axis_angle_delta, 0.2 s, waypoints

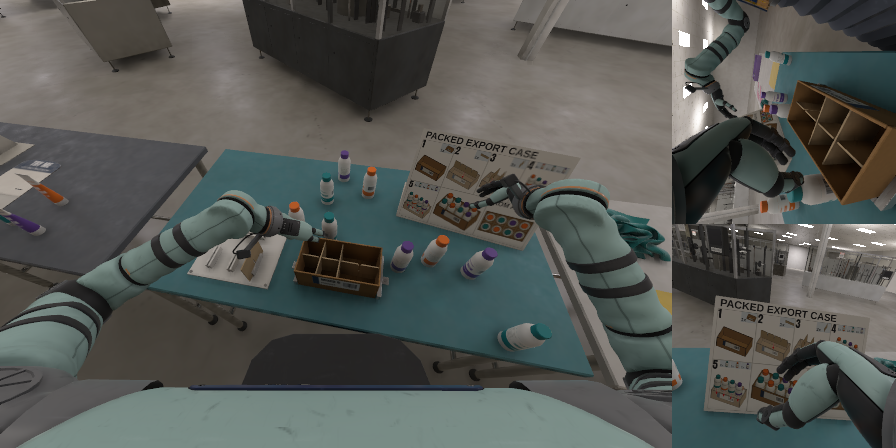R 449 -351 242, 38 43 -82, 75 -66 0, 45, tips 13 11 105, 20 68 105, 6 68 105. L 390 69 169, 49 -17 -86, 21 97 -7, 18, tips 13 -24 104, 20 -55 105, 5 -55 105. Base. Head 0 53. Camera 71 -1 649, 59 0 -81, 0 -100 0

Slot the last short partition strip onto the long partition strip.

right position: 0.0 0.0 0.0; rotation: -0.82 0.40 -0.41 0.1; gripper: 4.4; thumb: 0.0 0.0 0.0; index: 0.0 -0.1 0.0; middle: 0.0 -0.1 0.0
left position: 0.0 4.9 -1.4; rotation: -0.01 0.82 -0.57 0.7; gripper: 1.9; thumb: 0.0 0.0 0.0; index: 0.0 0.0 0.0; middle: 0.0 -0.1 0.0
base: 0.0 0.0 0.0
